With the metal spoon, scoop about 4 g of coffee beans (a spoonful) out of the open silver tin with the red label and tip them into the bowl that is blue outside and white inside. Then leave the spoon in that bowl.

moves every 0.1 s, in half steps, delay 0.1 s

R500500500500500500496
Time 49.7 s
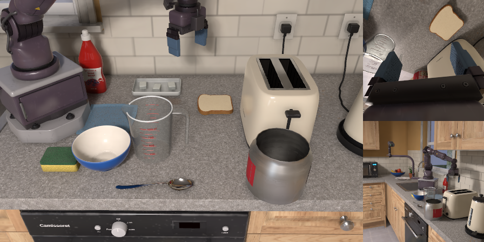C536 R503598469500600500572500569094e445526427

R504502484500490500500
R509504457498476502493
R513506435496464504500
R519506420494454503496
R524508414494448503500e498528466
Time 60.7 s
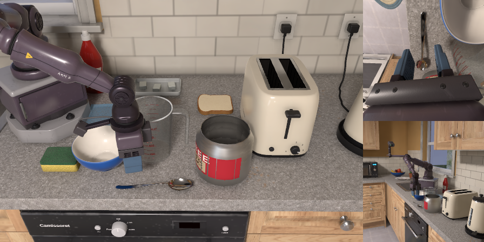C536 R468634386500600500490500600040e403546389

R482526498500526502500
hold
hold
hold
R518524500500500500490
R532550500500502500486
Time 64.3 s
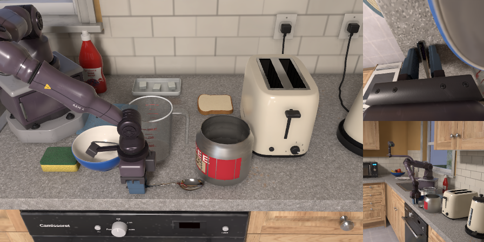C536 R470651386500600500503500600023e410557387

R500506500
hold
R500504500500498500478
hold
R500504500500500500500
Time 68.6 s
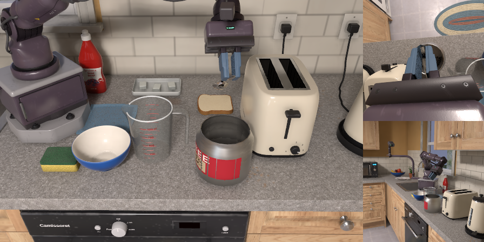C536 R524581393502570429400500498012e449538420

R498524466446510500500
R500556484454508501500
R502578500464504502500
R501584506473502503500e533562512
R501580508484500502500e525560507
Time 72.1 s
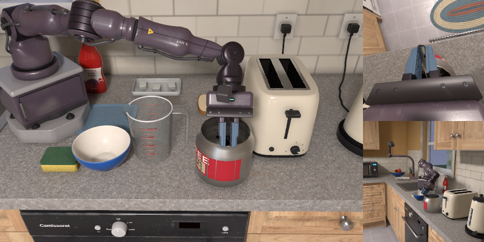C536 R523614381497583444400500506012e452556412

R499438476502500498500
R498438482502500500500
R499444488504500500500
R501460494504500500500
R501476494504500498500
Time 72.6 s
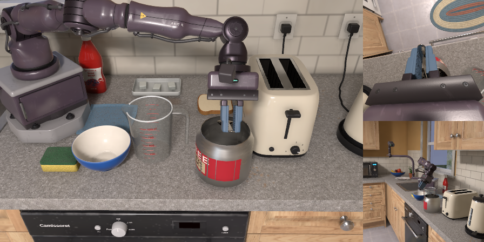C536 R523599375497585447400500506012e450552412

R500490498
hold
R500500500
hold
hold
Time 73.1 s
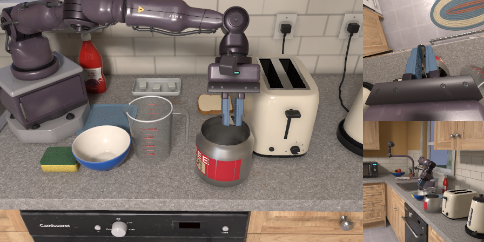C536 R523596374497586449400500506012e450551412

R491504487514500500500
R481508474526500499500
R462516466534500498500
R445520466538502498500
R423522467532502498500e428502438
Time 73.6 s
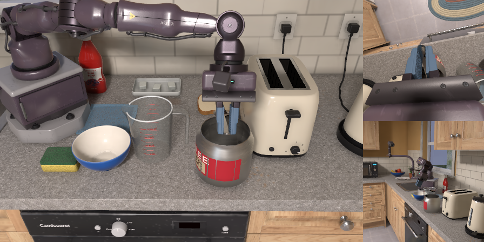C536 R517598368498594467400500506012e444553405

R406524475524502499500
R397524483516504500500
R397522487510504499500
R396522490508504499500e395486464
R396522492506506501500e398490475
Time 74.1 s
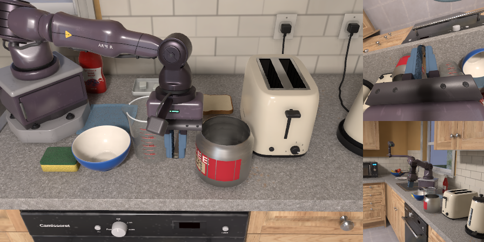C536 R493604363499599484400501508012e422549393

R396522496
R396522498502504500500
R395526502500504500500
R396526509498504502500e409486506
R402530515494504503500e422474517
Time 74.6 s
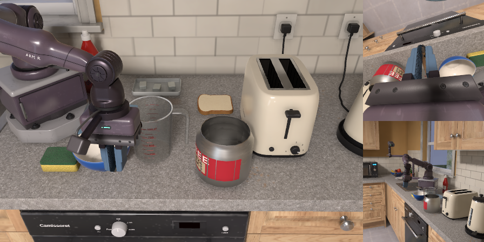C536 R464610362499599486401501513012e394545389

R409532522492504503500e444448532
R427534526490502503500e474438537
R449530526490500501500e496444532
R474518517e506468519
hold
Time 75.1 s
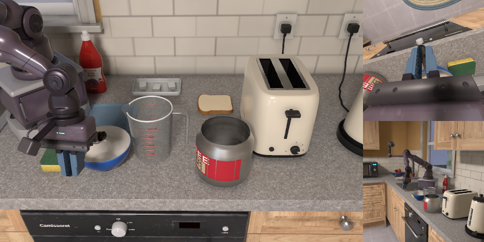C536 R441620369497597477401501515012e382532397

R500500500
R500498500
hold
R500500500498500502500
R502498504483500504500e527474513
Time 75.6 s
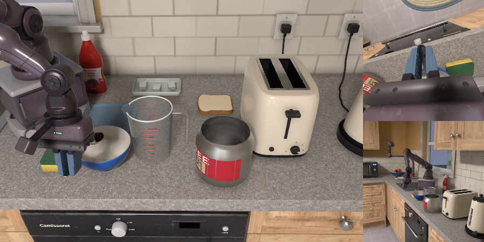C536 R441620369497597477401501515012e382531397

R503494510469500505500e551450530
R502486518461500506500e568438544
R503480527455500507500e570448544
R504474533453500509500e561468533
R506468537451502507500e554484520
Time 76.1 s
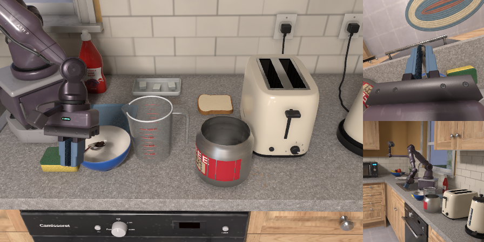C536 R442617374492584446401499514012e399518407

R507466543451502507500
R507468549451500507500
R508470553451500507500
R510472555451502507500
R509474559453502507500
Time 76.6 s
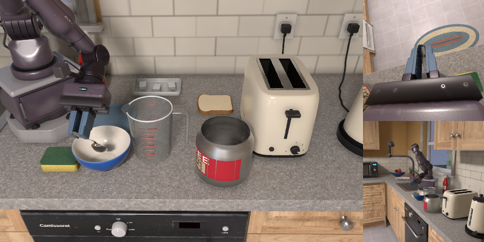C536 R444608387487549414401500515012e418521410

R508478559453502509500e606540524
R508484553457500507500e604538540
R509488545465500504500e584532544
R505492527481500504500e547520527
R501498510
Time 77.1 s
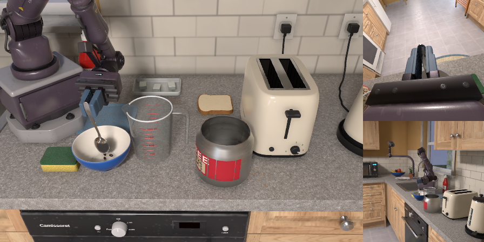C536 R446603401486513402401500515012e441530418

R500500500500500500500
hold
hold
hold
R496488477516500498500e462450516
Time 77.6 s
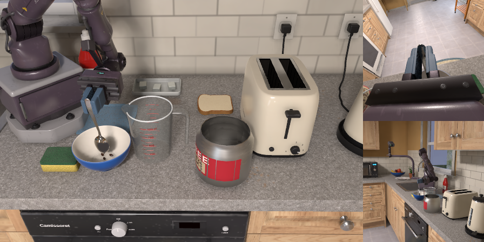C536 R446603402485511402401500515012e441530418

R493474455533502494500e414406529
R490468443545500493500
R493470439553498494500
R498474447555492494500
R508480465555488492500
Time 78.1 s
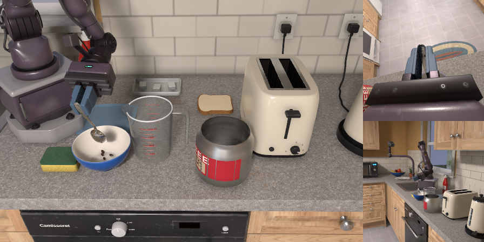C536 R444597390486543411401499515012e418509426

R527486489553480494500
R551492512551472498500
R574498536546464501500
R593502555540460502500
R604506564534462504500
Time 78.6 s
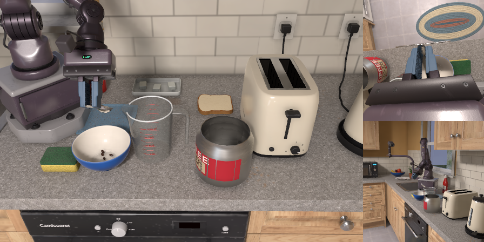C536 R457593390505582444401499490012e405501437

R610508564528464505500
R610510563519466506500e544536434
R610512561513468506500
R611512553510472503500
R614512547506474501500
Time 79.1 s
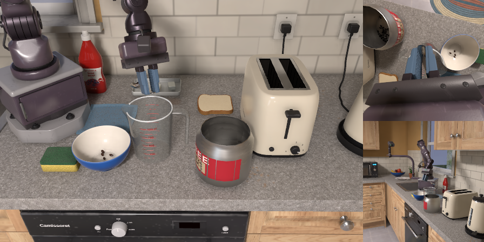C536 R488596407515593465409500458012e419512422

R614514539502478500500
R612514528498480500500
R597512519496484498500
R575510510494490495500
R542506503
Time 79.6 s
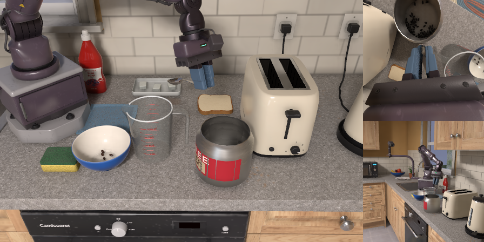C536 R517599416521593469418500442012e439526420

R512502499498498498500
hold
hold
R500498498
hold
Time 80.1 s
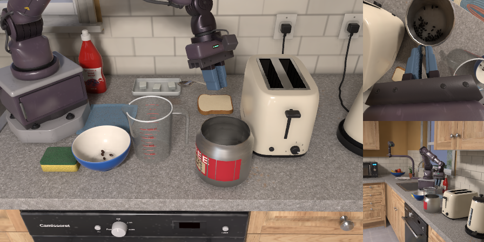C536 R520600416523592468419500441012e440526420

R506488485496504498500
R515468459489508493500
R523448434479512486500e496494502
R529434417470514481500
R530432413462516478500
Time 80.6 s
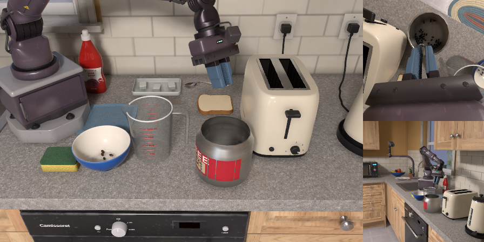C536 R524591405527586456415500447012e440525421

R529438421456516475500
R525466436453514475500
R517506456450512476500
R510546479458508479500e537530514
R505578494470504485500
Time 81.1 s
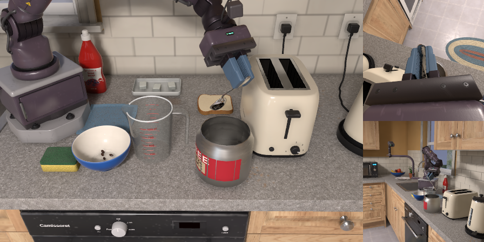C536 R530584388535552422409500459012e446527427

R500590502481500492500
R500586504488500497500
R500576502
R500566502498500500500
R498554500e515536492
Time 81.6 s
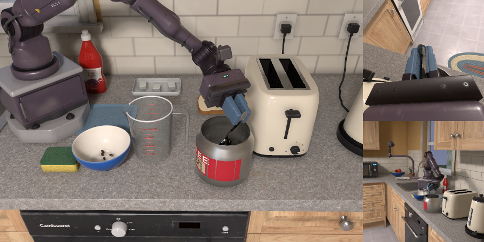C536 R531606388537539416408500460012e455540427

R500546500
R500532500502500500500
R500514500
hold
hold
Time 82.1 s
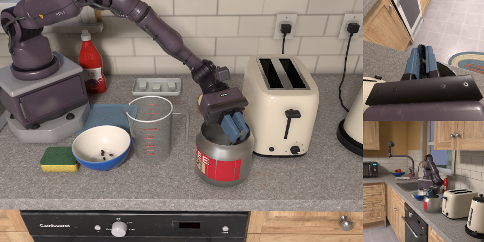C536 R531614388537538416409500460012e457545426

hold
hold
R492504521504500502500
R481506540506500503500
R478504550
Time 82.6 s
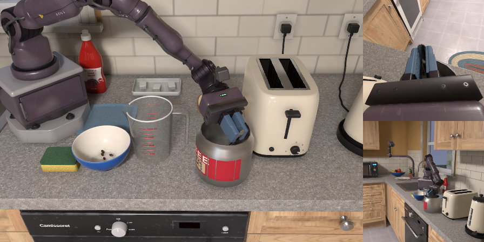C536 R529614391537540416409500460012e457543427

R481504544504500502500
R492512515513500506500
R508520483523500511500
R514528467533500514500
R516528464534500516500
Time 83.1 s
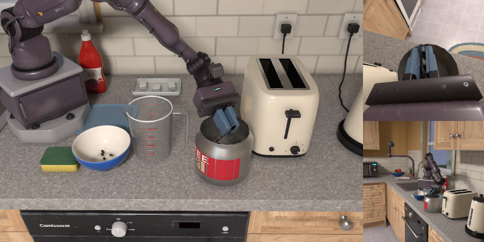C536 R528618394534553422409500460012e455542425

R516516462534500516500e488526460
R516504462535500514500e487528458
R516504462535500514500e490536463
R516504464531500513500
R509498475519500508500
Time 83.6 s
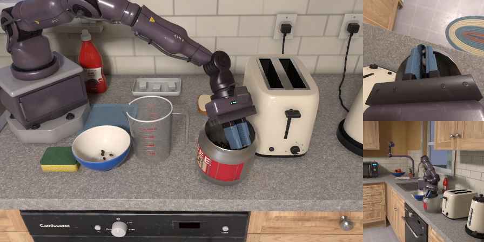C536 R532620384524580445408500460012e453551416

R501488488
R500482498
R500480502
R500484502498500500500
R500486500
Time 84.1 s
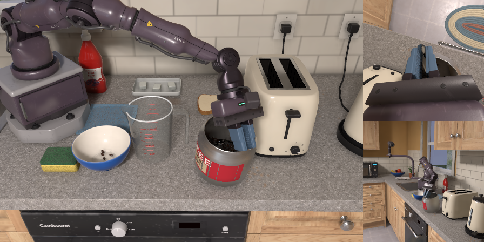C536 R533617382522583449409500460012e452550415

R503478490502500500500
R508464479506500501500
R511450475
R510440479502500502500
R508438485502500502500
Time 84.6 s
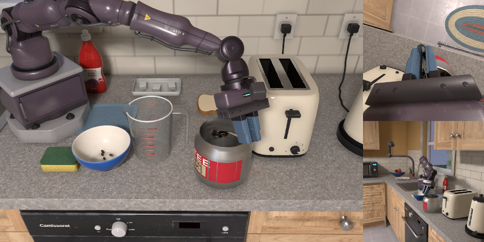C536 R534609379522584451409500460012e452549415

R505444491504500500500
R503460492504500500500
R503476494504500502500
R500490498
R500498500
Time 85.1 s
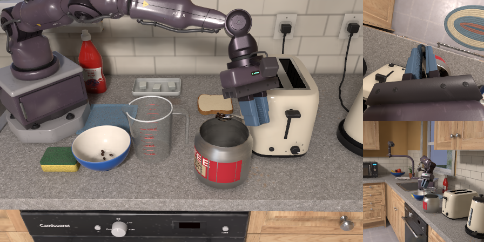C536 R536596376520586453409500460012e453549417

hold
hold
hold
hold
R502496496492500497500
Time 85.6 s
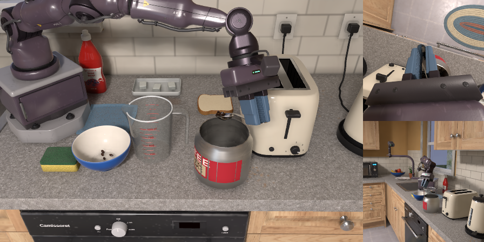C536 R536596376520586453409500460012e453549417

R503492494487500492500
R503492494483500492500
R500490496481500492500
R500490502481500492500
R498490504485500492500e490480501
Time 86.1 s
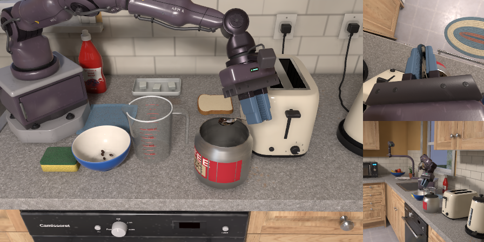C536 R536594375526577441409500460012e451543418

R500494504491500495500
hold
hold
hold
R495492506492506503500
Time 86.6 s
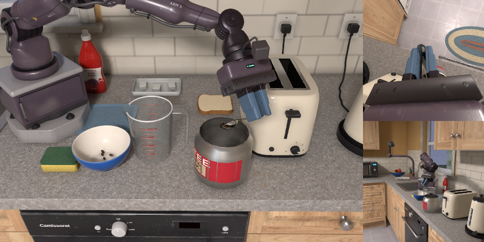C536 R536593375528572437408500460012e450541418

R493486511481512504500
R492484515477514506500
R492488513479516506500
R495492508488510503500
hold
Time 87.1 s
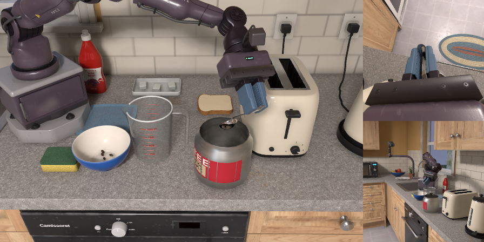C536 R534590378517562423405491471012e454540424

hold
hold
hold
hold
hold
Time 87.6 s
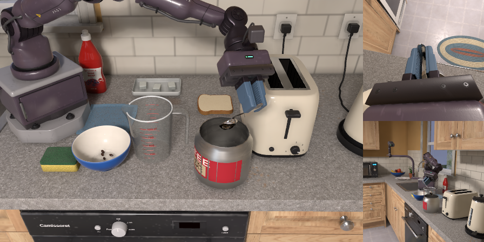C536 R534589378517561423405491471012e454540424

R501504492512496501500
R502508482526492501500
R497516475538494500500
R487522472544498499500
R468528466544508505500
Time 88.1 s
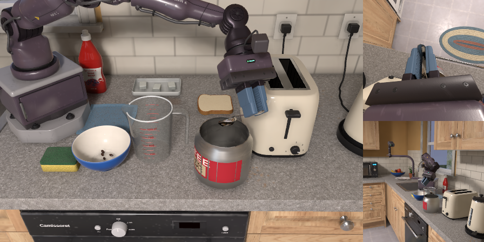C536 R534592374520577439406497466012e451544417

R450532462541518511500
R432536460539522510500
R420538461535522508500
R409540466531520508500
R403540471528520505500e434492444
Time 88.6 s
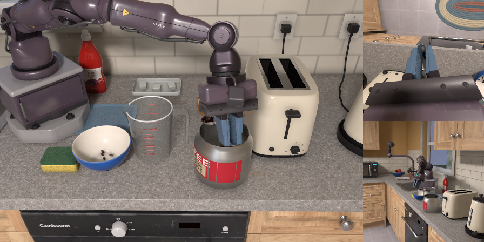C536 R519601365507594466402501481012e446549409

R398534475522520502500e421484447
R394528478516518502500
R391524484510516501500
R391522488506516501500
R388520494504514502500
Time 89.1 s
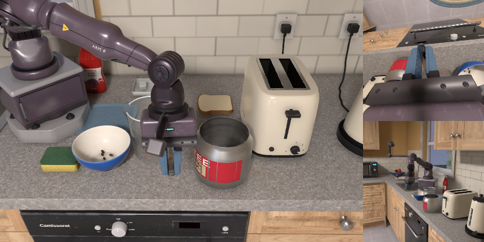C536 R487610358501599484400501500012e419540396

R387520502502512502500
R388522510500512500500e417462503
R389524518498510500500
R396524531496508502500
R405522540494506503500
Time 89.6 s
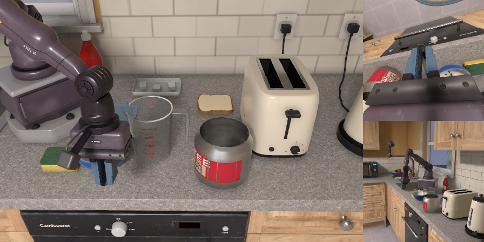C536 R459616359499599483401501510012e401531397

R425516542492504503500
R447510540492504501500
R473506525496502502500
hold
R500500502
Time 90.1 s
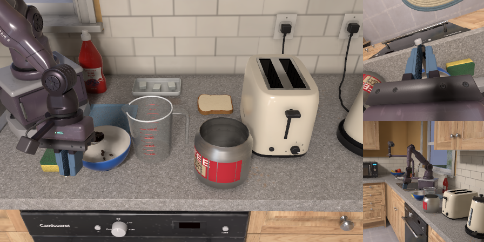C536 R441620369497597477401500514012e395520405

hold
hold
hold
hold
hold
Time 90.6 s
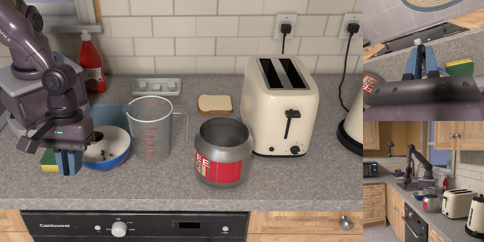C536 R441620369497597477401500514012e395520405

R502498504484500502500e517488512
R503494510467500504500
R504486519459500506500
R503480525455500507500
R504474533453500507500
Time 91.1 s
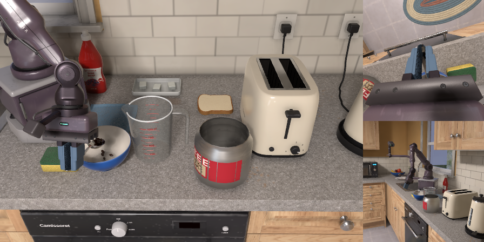C536 R442618372493588454401500514012e405514413

R506470537451500507500
R508468541451502507500
R507468547451502507500
R508470553451500507500e560522501
R508470555451500507500
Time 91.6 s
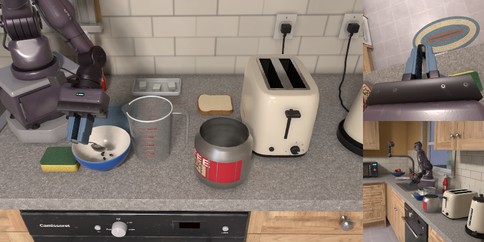C536 R444609384488557419401500514012e419515417

R508474559451502507500
R508478559453502507500
R508484553459500508500e588550522
R507488545465500506500e577542533
R503492527480500502500e545524525
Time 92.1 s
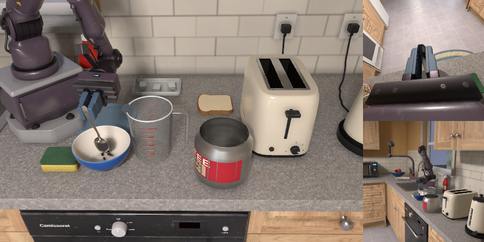C536 R446604400486517402401500514012e442527422

R501498508
hold
hold
hold
hold
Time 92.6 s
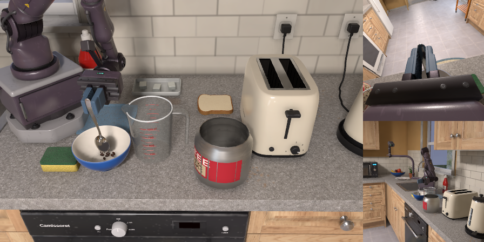C536 R446603402486512402401500514012e443527423

R496506481514504498500e481474510
R492514463531508495500e455452507
R489524453543510493500
R486534448551510490500
R485540452552510488500
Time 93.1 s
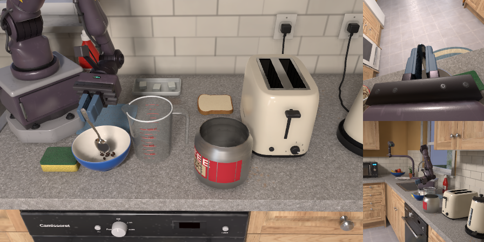C536 R444607393481536409402500520012e430518422

R482544460549510489500
R481546470545512489500
R483548476544512487500
R484552480540510486500
R484552482536508488500
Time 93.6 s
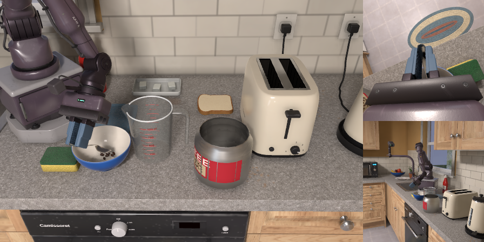C536 R439620384479574436405500531012e417516415

R487548487529504489500
R493540489521502492500
R499522494510500497500
R500506498
hold
